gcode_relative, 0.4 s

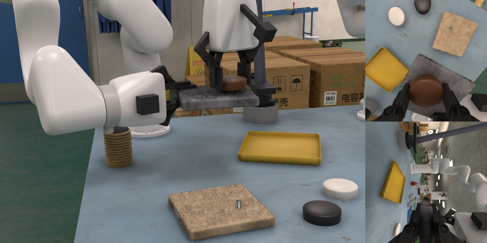R 362 -246 166, -44 90 0, 0 -1 100, 18. L 428 -160 210, 0 0 -100, 49 -87 0, 59. Camera 1258 -300 354, -96 5 -27, 7 100 -4

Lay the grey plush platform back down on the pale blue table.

T1 G91 G1 X0.0 Y0.0 Z0.0 A0.0 B0.0 C0.0 S0.0
T2 G91 G1 X-0.4 Y-0.2 Z1.4 A0.0 B-0.1 C47.9 S43.8
